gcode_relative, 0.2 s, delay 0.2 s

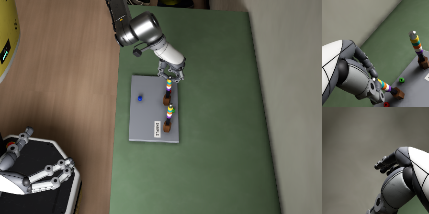R 362 -419 558, 54 84 7, 84 -54 -4, 104, tips 9 -10 133, 25 112 135, 7 113 135, -11 113 131. L 608 157 151, 0 1 -100, -98 22 0, 1, tips 18 -39 122, 19 -63 124, 7 -49 67, -11 -47 60. Base. Camera 585 -930 1444, 0 60 -80, 99 11 9

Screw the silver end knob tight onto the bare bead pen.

T2 G91 G1 X0.0 Y0.0 Z0.0 A0.0 B0.0 C0.0 S11.8
T2 M100 (thumb) -1.1 5.7 0.0
T2 M100 (index) -1.0 -6.8 -0.5
T2 M100 (middle) -0.5 0.8 3.9
T2 M100 (ring) 0.0 1.5 2.9
